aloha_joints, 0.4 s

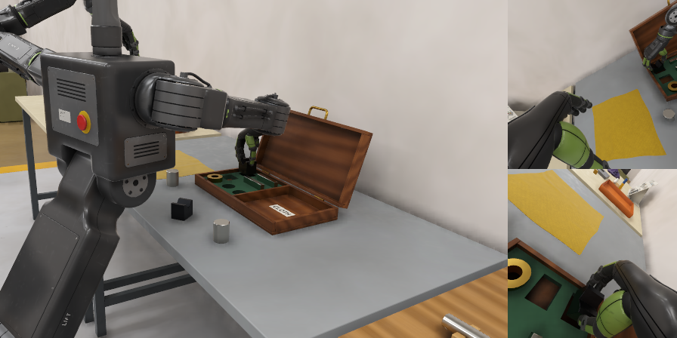R joints 78 -1 -84 42 99 -55 -39, 592 101 75, 1 -1 -100, 26 97 -1, 43, tips 14 19 124, 24 77 125, 6 78 125, -10 42 56, -22 42 51. L joints 46 111 -5 118 111 -84 25, 311 398 404, 0 0 -100, -100 0 0, 96, tips 15 12 123, 21 -106 124, 4 -106 125, -13 -107 122, -28 -104 102. Torso joints 454. Base. Camera -559 -951 522, 72 63 -29, 67 -74 4
[0.810, 1.939, -0.086, 2.068, 1.931, -1.474, 0.433, 1.00, 0.015, 0.012, 0.123, 0.021, -0.106, 0.124, 0.004, -0.106, 0.125, -0.013, -0.107, 0.122, -0.028, -0.104, 0.102, 1.367, -0.023, -1.465, 0.738, 1.734, -0.956, -0.686, 0.45, 0.014, 0.019, 0.124, 0.024, 0.077, 0.125, 0.006, 0.078, 0.125, -0.010, 0.042, 0.056, -0.022, 0.042, 0.051, 0.454, 0.000, 0.000, 0.000]

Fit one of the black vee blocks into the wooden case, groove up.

[0.812, 1.939, -0.087, 2.069, 1.932, -1.474, 0.433, 1.00, 0.015, 0.012, 0.123, 0.021, -0.106, 0.124, 0.004, -0.106, 0.125, -0.013, -0.107, 0.122, -0.028, -0.104, 0.102, 1.372, 0.025, -1.495, 0.844, 1.688, -0.915, -0.603, 0.30, 0.019, 0.060, 0.108, 0.021, 0.054, 0.119, 0.006, 0.055, 0.118, -0.011, 0.043, 0.056, -0.021, 0.042, 0.051, 0.454, 0.000, 0.000, 0.000]
